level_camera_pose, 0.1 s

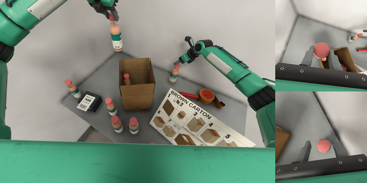R 287 564 643, -34 85 40, 76 0 65, 55. L -118 251 594, 21 85 48, 91 0 -41, 37. Base. Head 2 55. Camera 785, 0 83 56, 100 0 0
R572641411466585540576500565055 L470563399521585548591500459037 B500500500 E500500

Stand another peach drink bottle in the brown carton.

L480562391527585545586500449027 E501500
